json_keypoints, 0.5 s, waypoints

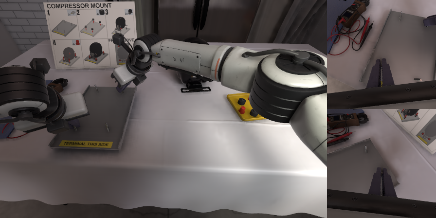R 641 200 807, 37 52 -77, 81 -59 0, 6. L 450 296 807, 47 26 -84, 49 -87 0, 5. Base. Head 3 44. Camera 154 5 1168, 72 4 -69, 6 -100 0
{"right": {"points": [596.1, 137.4, 899.0, 630.6, 207.3, 806.8, 651.3, 192.3, 806.7]}, "left": {"points": [393.1, 264.5, 908.3, 455.8, 285.0, 807.2, 443.5, 307.1, 807.2]}, "base": [0.0, 0.0, 0.000], "head": [0.058, 0.760]}

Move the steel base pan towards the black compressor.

{"right": {"points": [506.3, 25.7, 918.0, 550.9, 89.5, 826.1, 565.9, 75.7, 826.1]}, "left": {"points": [457.1, 296.4, 926.6, 521.3, 280.7, 826.0, 523.2, 300.6, 826.1]}, "base": [-0.1, 0.0, 0.000]}
